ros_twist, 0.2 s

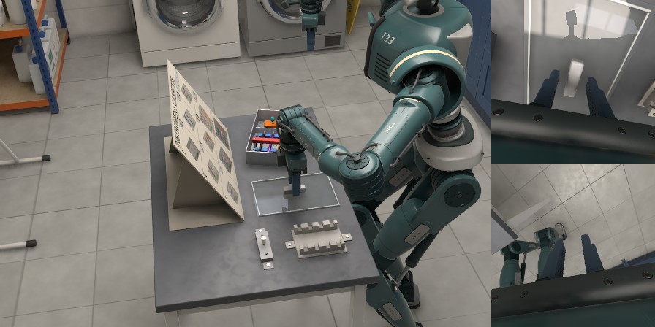R 293 -387 952, -1 0 -100, -14 -99 0, 26. L 362 217 852, -1 1 -100, -18 98 1, 42. Base. Camera 385 1587 1968, 6 -79 -60, -100 -3 -5

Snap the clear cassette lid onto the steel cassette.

right_twist: {linear: {x: 0.000, y: 0.000, z: 0.000}, angular: {x: 0.00, y: 0.00, z: 0.00}}
right_gripper: {position: 0.026}
left_twist: {linear: {x: -0.001, y: 0.000, z: -0.039}, angular: {x: 0.00, y: 0.00, z: 0.00}}
left_gripper: {position: 0.042}
cmd_vel: {linear: {x: 0.000, y: 0.000}, angular: {z: 0.00}}
